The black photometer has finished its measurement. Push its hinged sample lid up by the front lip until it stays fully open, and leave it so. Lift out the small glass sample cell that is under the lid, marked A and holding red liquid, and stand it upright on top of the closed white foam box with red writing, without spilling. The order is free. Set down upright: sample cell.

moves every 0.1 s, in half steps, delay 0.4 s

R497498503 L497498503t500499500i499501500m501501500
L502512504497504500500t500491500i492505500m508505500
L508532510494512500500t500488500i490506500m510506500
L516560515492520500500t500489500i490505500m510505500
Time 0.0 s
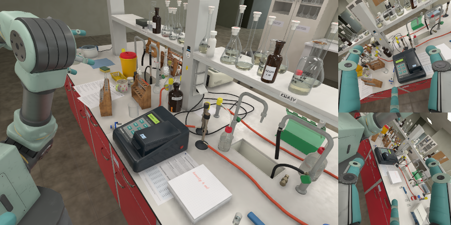C534 R452577273516530594598482489142t500418647i571541647m429541647e440623191 L427563422572541556563495422142t500582647i571459647m429459647e441532349

L524582522489528501500t500492500i490505500m510505500
L528602526486534501500t500494500i490505500m510505500
L534616528483540501500t500495500i497502500m503502500
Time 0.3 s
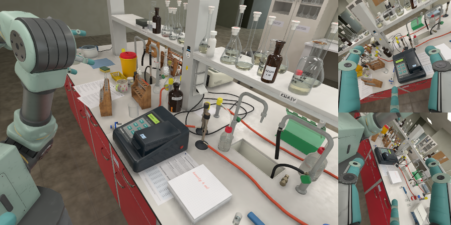C534 R452577273516530594598482489142t500418647i571541647m429541647e440623191 L428564422573542554561495421131t500574647i564463647m436463647e440532350

L537624528483542501500t500495500i497502500m503502500
L540626528483544501500t500499500i499501500m501501500e462494636
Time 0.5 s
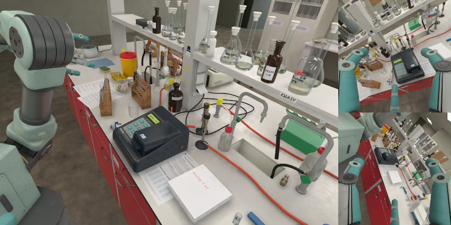C534 R452577272516530594598482489142t500418647i571541647m429541647e440623191 L429569423576543550558493418122t500569647i560465647m440465647e438530354

L540626528483544501500t500495501i485509500m515509500e473512648
L540624528483542501500t500499500i498501500m502501500e495534660
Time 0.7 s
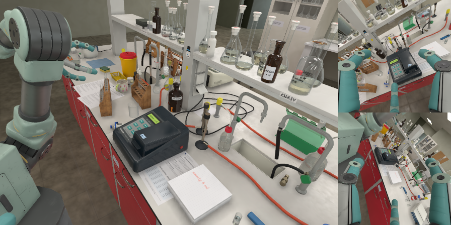C534 R452577273516530594598482489142t500418647i571541647m429541647e440623191 L432577424580545540549490414110t500565647i553469647m447469647e434528362

L538624527482542502500t500495500i495503500m505503500e522562669
L538624527482542502500t500499499i505497499m495497499e536580663
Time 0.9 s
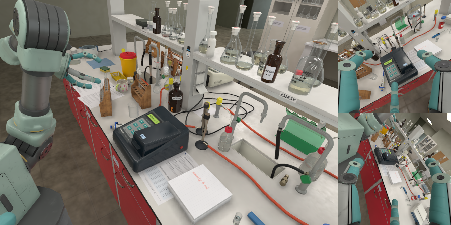C534 R452577273516530594598482489142t500418647i571541647m429541647e440623191 L435588426584547528538486409107t500562647i553469647m447469647e431527373

L540626528482542502500e545598652
L541626526483542501500e543608637
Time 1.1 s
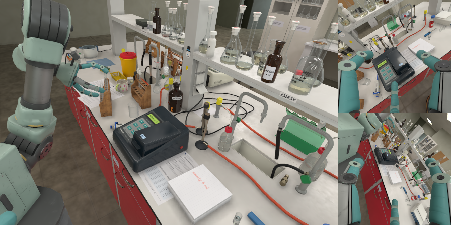C534 R452577273516530594598482489142t500418647i571541647m429541647e440623191 L439598428587548515527481405096t500560648i546473647m454473647e428528386

L539626525483542501500i502499500m498499500
L539626519483542501500
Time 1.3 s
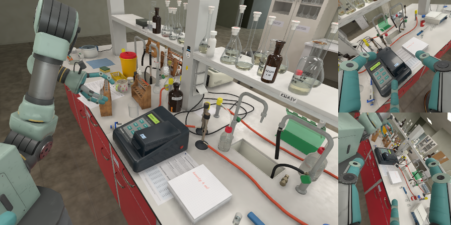C534 R452576273516530594598482489142t500418647i571541647m429541647e440623191 L442609430587549502515477404095t500558647i547473647m454473647e431534400

L539626517483542501500
L540626512483540501500
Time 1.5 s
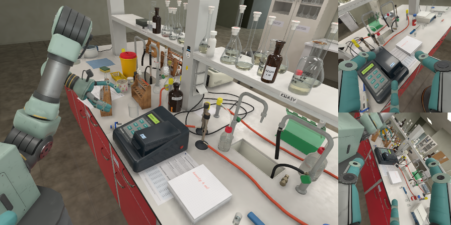C534 R452577273516530594598482489142t500418647i571541647m429541647e440623191 L446619432586549488503471404099t500559647i549471646m451471646e434543413

L539618508485536502500
R497498497 L538606502487530502500
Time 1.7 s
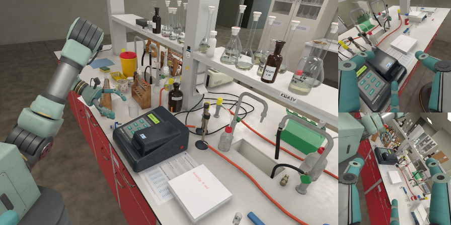C534 R452577273516530594598482489142t500418647i571541647m429541647e440623191 L450633434583548472489465407101t500559647i550471646m450471646e437552422

L531588499492522500500
L525568493
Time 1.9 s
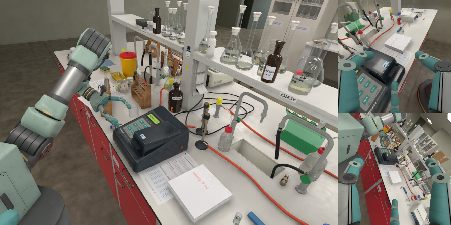C534 R452577273516530594598482489142t500418647i571541647m429541647e440623191 L453641435580547463480462410101t500559647i551471646m449471647e438561429

L512544492e506534514
L505520494
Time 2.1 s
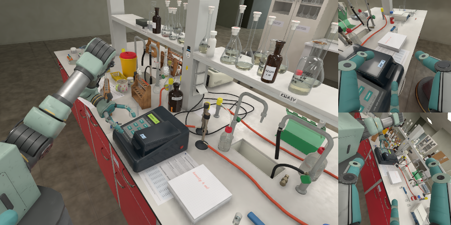C534 R452577273516530594598482489142t500418647i571541647m429541647e440623191 L456651435575545452471457414101t500559647i551471646m449471647e440570434

hold
L499498499
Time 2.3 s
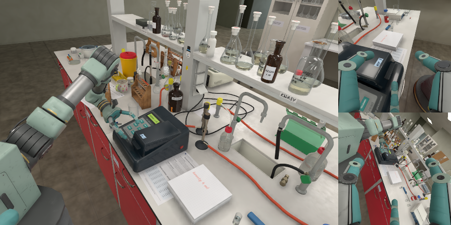C534 R452577273516530594598482489142t500418647i571541647m429541647e440623191 L459659435572543446465455418101t500559647i551471646m449471647e441576437

hold
hold
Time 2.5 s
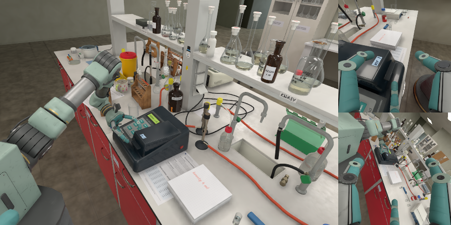C534 R452577273516530594598482489142t500418647i571541647m429541647e440623191 L460662435572543445465455418101t500559647i551471646m449471647e441578438

hold
hold
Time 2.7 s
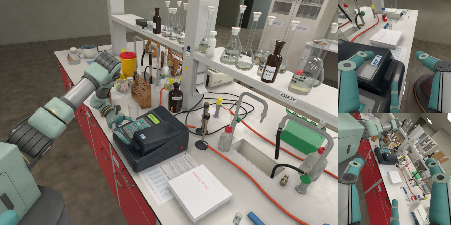C534 R452576273516530594598482489142t500418647i571541647m429541647e440623191 L460663435572543445465455418101t500559647i551471646m449471647e441578438

L496494496
hold
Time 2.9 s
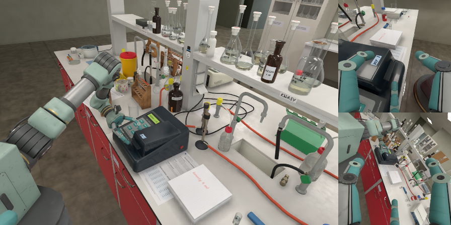C534 R452577273516530594598482489142t500418647i571541647m429541647e440623191 L460663435572543445465455418101t500559647i551471646m449471647e441578438

L496494496
hold
L496496499
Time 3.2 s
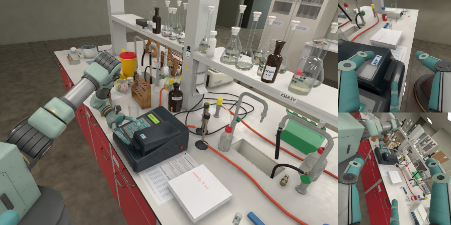C534 R452577273516530594598482489142t500418647i571541647m429541647e440623191 L460663435572544446465455418101t500559647i551471646m449471647e441578438

hold
hold
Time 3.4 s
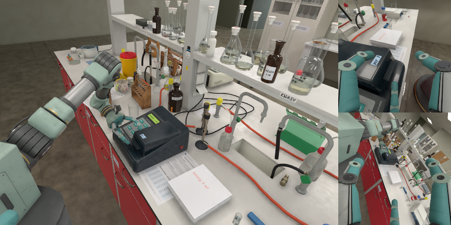C534 R452577273516530594598482489142t500418647i571541647m429541647e440623191 L460663434572544446465455418101t500559647i551471646m449471647e441578438

L508510497
L521522495
L532526494
L535522497
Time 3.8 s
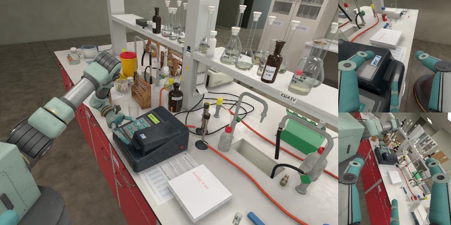C534 R452577273516530594598482489142t500418647i571541647m429541647e440623191 L460663434572544446465455418101t500559647i551471646m449471647e441578438

L528510499
L520502499
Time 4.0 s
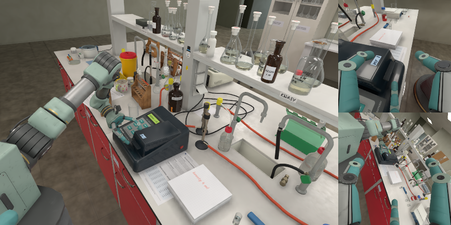C534 R452576273516530594598482489142t500418647i571541647m429541647e440623191 L461664434572543445465455418102t500559647i551471646m449471647e442579438

L511488499
L504478498
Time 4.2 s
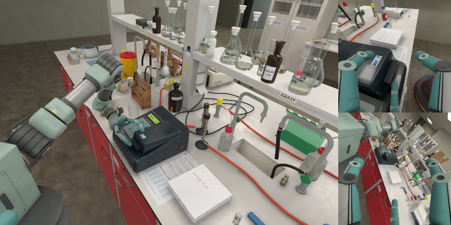C534 R452577273516530594598482489142t500418647i571541647m429541647e440623191 L465667434572543445465455418102t500559647i551471646m449471647e444581438

L499462499
L494450497
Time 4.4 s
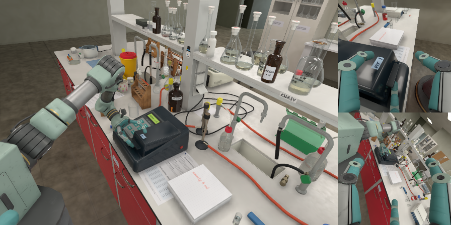C534 R452577273516530594598482489142t500418647i571541647m429541647e440623191 L467667434572544445465455418102t500559647i551471646m449471647e445581437

L494434497
L497418497
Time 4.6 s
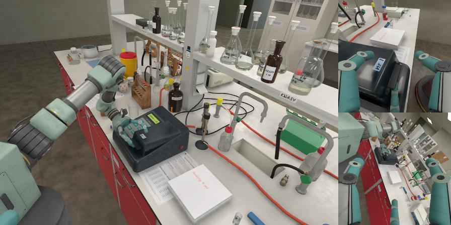C534 R452577273516530594598482489142t500418647i571541647m429541647e440623191 L468666434572544446465455418102t500559647i551471646m449471647e445580437

L503402500501500501500m502500500e502426453
L509390502504500504500m503500500e502418442
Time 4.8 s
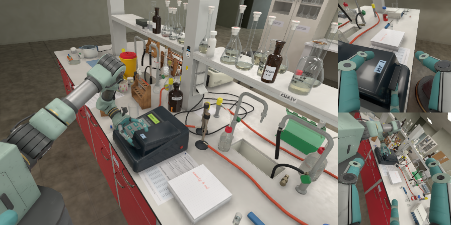C534 R452577273516530594598482489142t500418647i571541647m429541647e440623191 L467663434572544445465455418102t500559647i551471646m448470647e446578435

L517384508505498507500m504500500
L526382513505494507500
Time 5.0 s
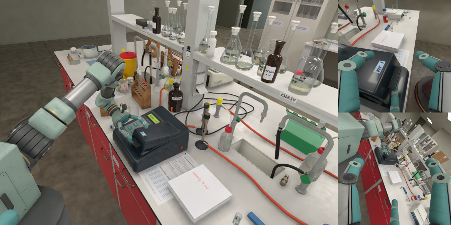C534 R452577273516530594598482489142t500418647i571541647m429541647e440623191 L467657434572544446465455418103t500559647i551471646m447471646e446573433

L536384520505488507500m505500500
L544386526506484505500
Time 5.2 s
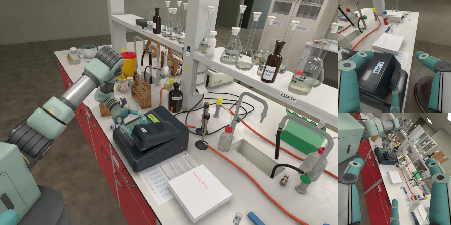C534 R452577273516530594598482489142t500418647i571541647m429541647e440623191 L468649434571545446466455418103t500559647i551471646m447471646e446567429

L552392532507480507500
L558398537506480505500m505500501
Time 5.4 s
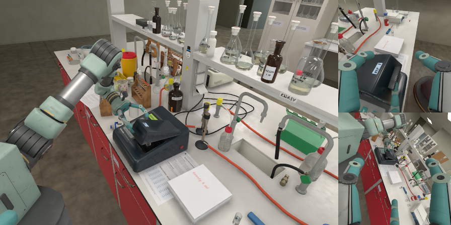C534 R452577273516530594598482489142t500418647i571541647m429541647e440623191 L470640435571547447467455417103t500559647i551471646m447471646e446560423

L566406541505480507500
L571414546505480507500m504499501
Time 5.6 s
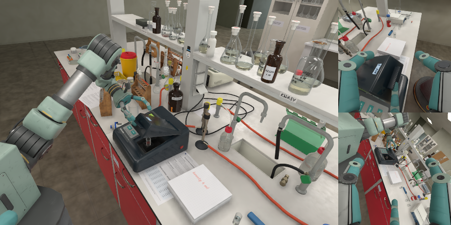C534 R452577273516530594598482489142t500418647i571541647m429541647e440623191 L473630437572549451472456415102t500559647i551471646m448471646e448555416

L579420550505480507500e549520461
L582428553505480507500
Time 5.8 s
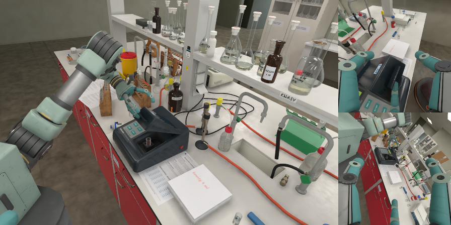C534 R452577273516530594598482489142t500418647i571541647m429541647e440623191 L478622441573552456478457412101t500559647i551471646m449471646e451553410

L586436557505480507500m502499500
L588446558505480507500e551556495
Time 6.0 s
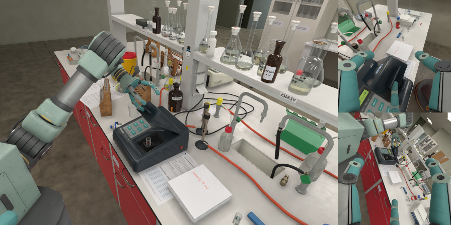C534 R452577273516530594598482489142t500418647i571541647m429541647e440623191 L484615444574554461484458411101t500559647i551471646m450471647e455553406

L591456561503480506500e544562505
L589464560503480506500m501500499
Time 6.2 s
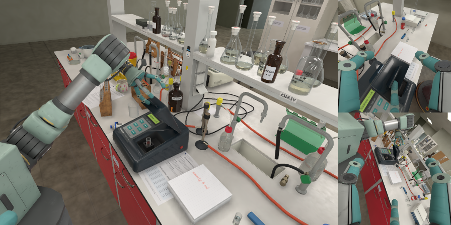C534 R452577273516530594598482489142t500418647i571541647m429541647e440623191 L491609449575556466490458410101t500559647i551471646m451471647e458555404

L583472557503482506500
L575480552503484506500
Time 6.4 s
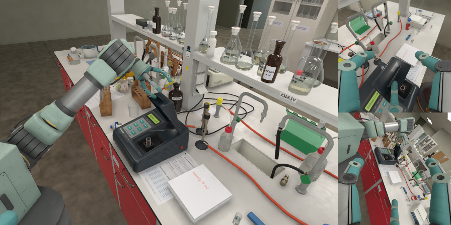C534 R452577273516530594598482489142t500418647i571541647m429541647e440623191 L498604454575559470496459409101t500559647i551471647m451471647e463559403

L564488542502488504500m501500500
L553494534501490501500
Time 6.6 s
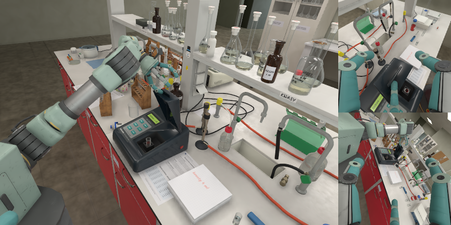C534 R452577273516530594598482489142t500418647i571541647m429541647e440623191 L506601459576560475502460408101t500559647i551471647m451471647e465564405

L539496525m500499500
L526498519
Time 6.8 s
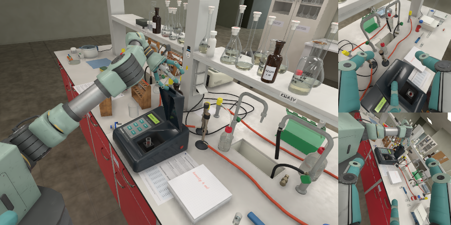C534 R452577273516530594598482489142t500418647i571541647m429541647e440623191 L513599464575562479507461408101t500559647i551471647m450471646e468571407

L515498511
hold
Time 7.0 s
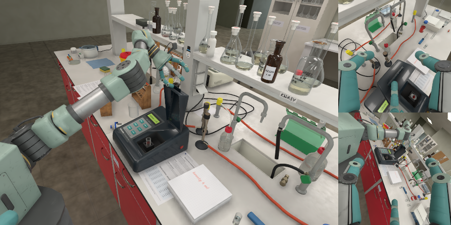C534 R452577273516530594598482489142t500418647i571541647m429541647e440623191 L518599468575563481510461409101t500559647i551471647m450471646e469576411

Lm502498501
hold
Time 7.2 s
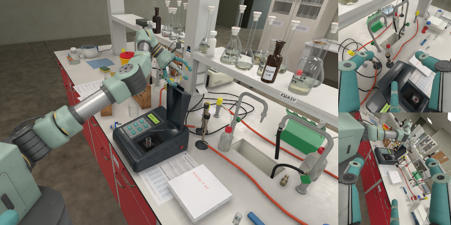C534 R452576273516530594598482489142t500418647i571541647m429541647e440623191 L521599470575563482511461409101t500559647i551471647m450471646e469579413

Lm504498501
hold
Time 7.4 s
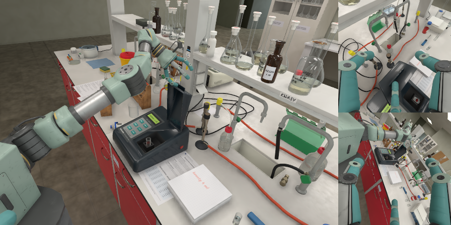C534 R452576273516530594598482489142t500418647i571541647m429541647e440623191 L521599470575563482511461409102t500559647i551471647m447472646e468580414

L491492495m506497501
L480478487
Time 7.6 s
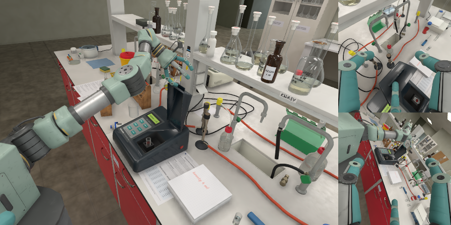C534 R452576273516530594598482489142t500418647i571541647m429541647e440623191 L522599470575563482511461409103t500559647i551471647m447472646e468580414

L459466474506502497500m506497500
L436456458513506498500m505498500
L414472443520508499500m499501500
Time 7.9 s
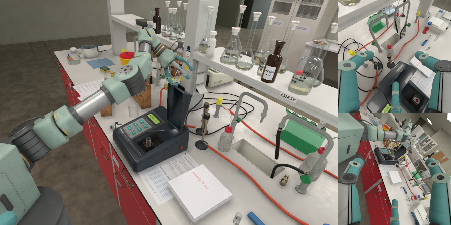C534 R452577273516530594598482489142t500418647i571541647m429541647e440623191 L522599470575564482511461409103t500559647i551471647m447472647e468580414

L402506432527510500500m497502500
L401548431531512501500e510444409
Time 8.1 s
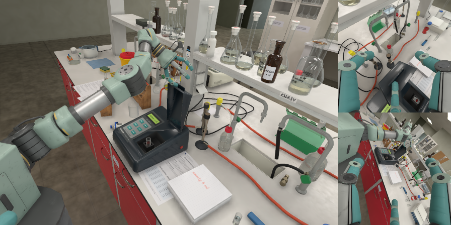C534 R452577273516530594598482489142t500418647i571541647m429541647e440623191 L521598469575563482511461409101t500559647i551471647m450469647e469577412

L404580436533514503500
L410598445531514504500
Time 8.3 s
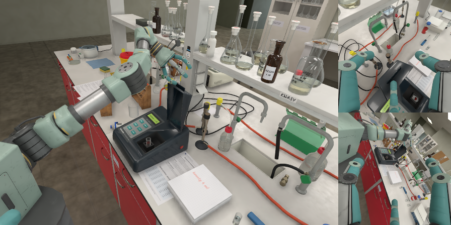C534 R453577274516530594598482489142t500418647i571541647m429541647e440623191 L516595467576563484510464407100t500559647i551471647m453469647e469570406

L414608454531514504500
L419612461533514503500
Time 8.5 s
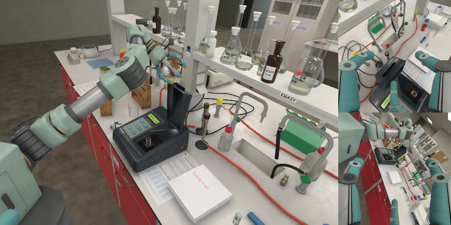C534 R452576273516530594598482489142t500418647i571541647m429541647e440623191 L508595461576564487507472404101t500559647i551471647m451470647e470565398

L421614465533514503500
L421614465533512503500
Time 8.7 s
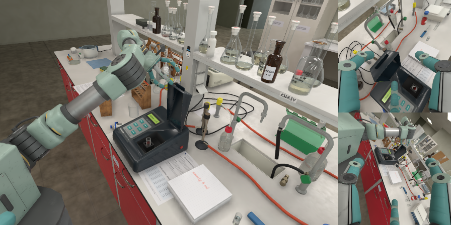C534 R452577273516530594598482489142t500418647i571541647m429541647e440623191 L499604455575566491503483401101t500559647i551471647m450471647e470562393

L421614465533512503500e508518512
L422614467533512503500
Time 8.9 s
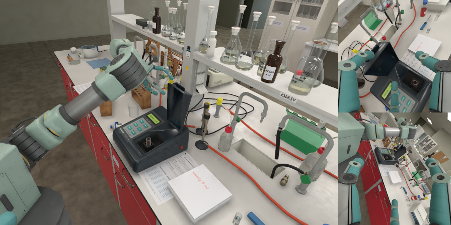C534 R452577273516530594598482489142t500418647i571541647m429541647e440623191 L494611452574567494501490401101t500559647i551471647m450471647e471562390

L425614467533512503500
L431616469533512503500
